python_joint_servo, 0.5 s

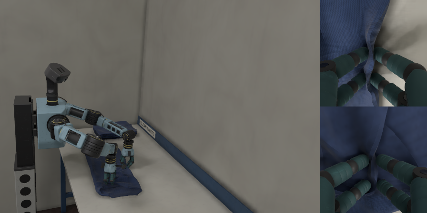R joints 96 67 -124 127 -107 66 -1, 353 -248 824, 0 0 -100, -44 -90 0, 7, tips 18 -13 130, 19 10 129, -19 11 129, -19 -12 129. L joints 72 -9 -88 45 -106 81 54, 515 -69 820, 0 0 -100, 100 -3 0, 1, tips 19 5 132, 19 -12 132, -19 -15 130, -19 2 130. Torso joints 690. Base. Camera -43 -1719 1750, 41 87 -27, 91 -40 9
right.servo_j([1.669, 1.167, -2.157, 2.218, -1.864, 1.157, -0.013])
right.gripper.move(0.007)
right.move_thumb(0.018, -0.013, 0.130)
right.move_index(0.019, 0.010, 0.129)
right.move_middle(-0.019, 0.011, 0.129)
right.move_ring(-0.019, -0.012, 0.129)
left.servo_j([1.256, -0.165, -1.537, 0.791, -1.856, 1.416, 0.942])
left.gripper.move(0.001)
left.move_thumb(0.019, 0.005, 0.132)
left.move_index(0.019, -0.012, 0.132)
left.move_middle(-0.019, -0.015, 0.130)
left.move_ring(-0.019, 0.002, 0.130)
torso.move(0.690)
base.move(0.000, 0.000, 0.000)

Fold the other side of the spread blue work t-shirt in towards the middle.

right.servo_j([1.678, 1.261, -2.171, 2.244, -1.880, 1.168, -0.078])
right.gripper.move(0.010)
right.move_thumb(0.018, -0.014, 0.131)
right.move_index(0.019, 0.012, 0.130)
right.move_middle(-0.019, 0.013, 0.130)
right.move_ring(-0.019, -0.014, 0.130)
left.servo_j([1.255, -0.165, -1.538, 0.790, -1.856, 1.415, 0.941])
left.gripper.move(0.000)
left.move_thumb(0.019, -0.014, 0.121)
left.move_index(0.019, 0.017, 0.116)
left.move_middle(-0.019, 0.007, 0.119)
left.move_ring(-0.019, -0.020, 0.115)
